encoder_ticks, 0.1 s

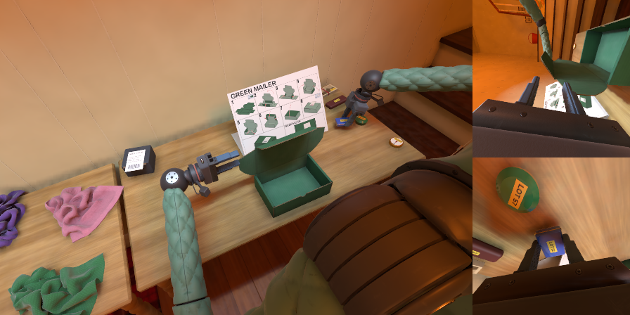R joints 44 61 -67 103 73 -62 -29, 708 -353 823, 12 27 -96, -92 40 0, 44. L joints -2 32 1 114 121 -80 9, 572 244 1019, -2 -100 0, 16 0 -99, 46. Torso joints 799. Base. Camera 29 401 1659, 64 -19 -75, -40 -91 -11
2550,2738,1290,3221,2880,1341,1721,44,2029,2416,2063,3340,3422,1138,2155,46,799,0,0,2048

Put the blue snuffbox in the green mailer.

2571,2766,1301,3262,2902,1312,1734,38,2029,2416,2063,3341,3422,1138,2154,46,800,0,0,2048
